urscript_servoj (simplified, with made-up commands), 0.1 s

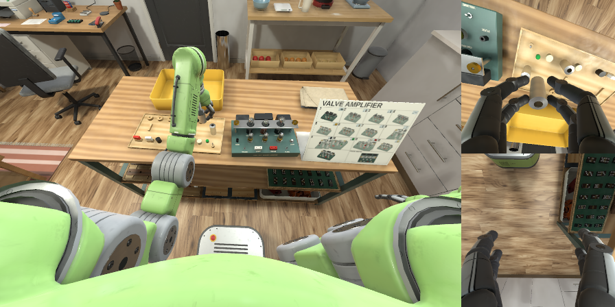R joints 71 -12 74 55 112 157 39, 217 -594 868, 0 0 -100, 100 3 0, 126, tips 18 -74 147, 18 74 147, -18 74 147, -18 -74 147. L joints -7 11 69 48 100 165 34, 588 150 983, 17 5 -98, -25 97 1, 28, tips 19 22 147, 18 -22 147, -18 -22 146, -18 23 147. Torso joints 645. Base. Camera 101 1 1476, 52 2 -86, 4 -100 0
right: servoj([1.2399, -0.2175, 1.2864, 0.9625, 1.9511, 2.7462, 0.6804])
right: rq_move(0)
right: set_thumb([0.018, -0.074, 0.147])
right: set_index([0.018, 0.074, 0.147])
right: set_middle([-0.018, 0.074, 0.147])
right: set_ring([-0.018, -0.074, 0.147])
left: servoj([-0.1265, 0.1940, 1.2064, 0.8294, 1.7504, 2.8780, 0.5987])
left: rq_move(199)
left: set_thumb([0.019, 0.022, 0.147])
left: set_index([0.018, -0.022, 0.147])
left: set_middle([-0.018, -0.022, 0.146])
left: set_ring([-0.018, 0.023, 0.147])
set_torso([0.645])
set_base([0.000, 0.000, 0.0000])

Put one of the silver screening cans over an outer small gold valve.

left: servoj([-0.2401, 0.1930, 1.2037, 0.8284, 1.7329, 2.8826, 0.6946])
left: set_middle([-0.018, -0.017, 0.145])
left: set_ring([-0.018, 0.017, 0.146])
set_base([0.000, 0.000, 0.0003])
